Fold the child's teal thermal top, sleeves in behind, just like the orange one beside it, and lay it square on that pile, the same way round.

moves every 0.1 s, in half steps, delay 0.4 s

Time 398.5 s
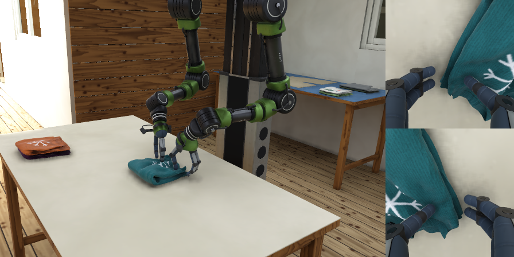C517 R471643607503599489473512596046t500468645i512531647m488531647e509576704 L496643576489599505411488544046t500532646i512469647m488469647e592577608

R500508500 L500508500
R502508498 L500508502
R502508498 L498508502
L498508500
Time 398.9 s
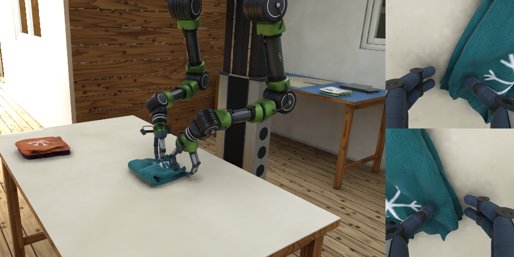C517 R471644607503599488473512596046t500468645i512531647m488531647e508576704 L496644576489599505411488544046t500532646i512469647m488469647e592577608

R500506500 L500506500
L500504500t500501500
R500504500
R500504500 L500504500
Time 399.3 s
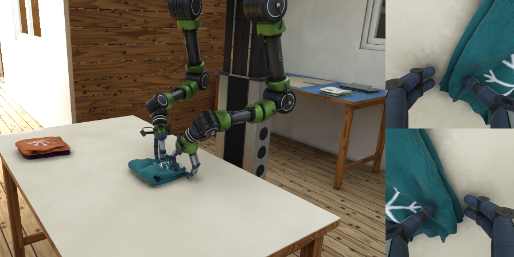C517 R472645607503599489473512596046t500468645i512531647m488531647e508576703 L496645577489599505411488544046t500532646i512469647m488469647e591577608

L500506500
R500504500
hold
Rt500499501
hold
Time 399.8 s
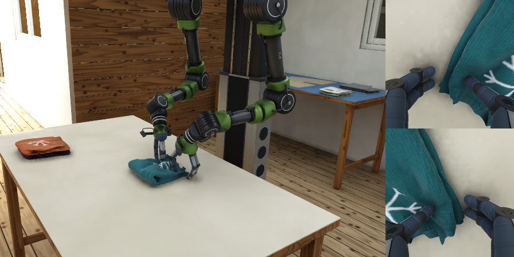C517 R472646607503599488473512596045t500468645i512531647m488531647e508576703 L496646577489599505411488544046t500532645i512469646m488469646e591577608

hold
hold
Rt500498500
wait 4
Rt500504500i500495500m500495500 Lt500496500i500505500m500505500
R502504498 L498506502t500495500
Rt500505500i500495500m500495500 L496506502
R502504496t500505500i500495500m500495500 Lt500495500i500505500m500505500
R502506496i500495500m500495500 L496504502t500495500i500504500m500504500
R502506496t500505500i500495500m500495500 L496504502t500495500i500504500m500504500
R502506496i500495500m500495500 L496506504t500495500i500504500m500504500
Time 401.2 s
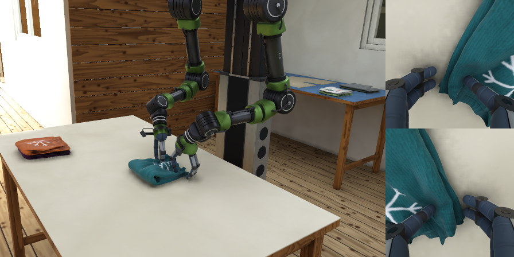C517 R472646607503599488473512596040t500470645i512527646m488527647e508576703 L496646577489599505411488544040t500530645i512472646m488472646e591577608

R502506498t500504500i500495500m500495500 Lt500495500i500504500m500504500
R502508498t500504500i500495500m500495500 L498506502t500495500i500504500m500504500
R502508498t500504500i500495500m500495500 L498506502i500504500m500504500
R502506496t500504500i500495500m500494500 L496508504t500501500i500504500m500504500
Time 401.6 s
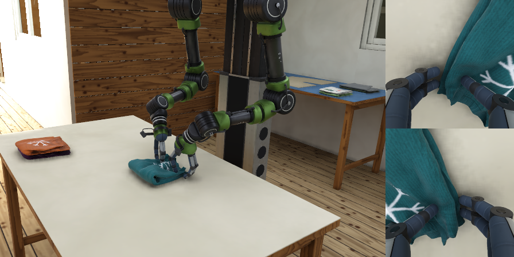C517 R472646606503599488473513596031t500474645i512522646m488522647e507577703 L495646577489599505411488544032t500525645i512477646m488477646e591578607

R502506496t500499501i500495500m500494500 Li500504500m500504500
R502508496i500495500m500494500 L496508502i500504500m500505500
R502508498i500495500m500494500 L496506502i500504500m500505500
R502506496i500495500m500494500 L496506504i500505500m500505500
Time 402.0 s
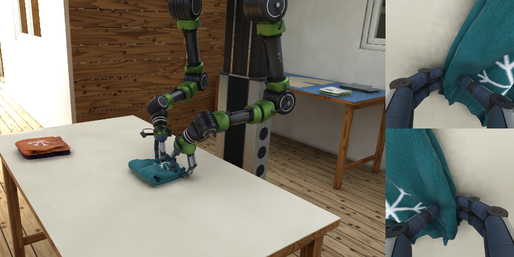C517 R472646605503599488473513596023t500477645i512517647m488517647e507577702 L494646577488599505411487544025t500522645i512481646m488480646e591578607

R502506496i500494500m500493500 L496506504i500505500m500505500
R502506494i500494500m500493499 L494506502i500505500m500505500
Ri500494500m500492499 L494506502i500505500m500505500
R504506496i500493499m500493499 Li500505500m500506500
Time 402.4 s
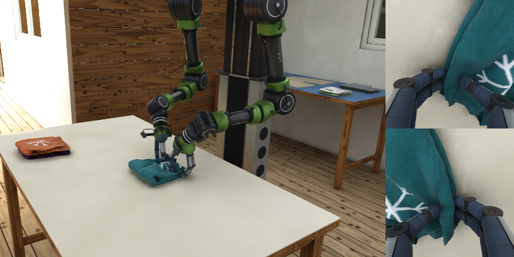C517 R472646604503599488473513596016t500478645i512512647m488511647e506577702 L493646578489599505411487544019t500522644i512486646m488485647e590578606

Rt500499500i500493499 Li500505500m500506500
R502506498t500507498i500493497m500493497 Li500506500m500506500
Rt500517494i500488493m500487493 Li500506500m500507499
Rt500525490i500482490m500482489 Li500506500m500507499
